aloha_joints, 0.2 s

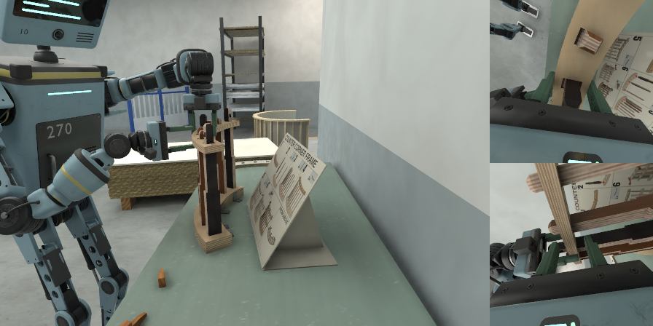R joints 40 12 -34 111 -151 36 92, 538 21 286, 71 70 0, 1 -1 -100, 46. L joints 113 12 -95 62 -78 94 155, 557 79 292, 0 0 -100, 96 26 0, 56. Torso joints 507. Base. Camera 1025 -815 471, -33 90 -27, 94 34 -2
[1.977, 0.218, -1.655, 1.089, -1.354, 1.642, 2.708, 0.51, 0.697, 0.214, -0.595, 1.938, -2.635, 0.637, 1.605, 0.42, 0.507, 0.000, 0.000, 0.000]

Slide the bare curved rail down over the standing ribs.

[1.979, 0.219, -1.654, 1.093, -1.354, 1.642, 2.711, 0.42, 0.728, 0.152, -0.599, 1.861, -2.659, 0.629, 1.599, 0.42, 0.507, 0.000, 0.000, 0.000]
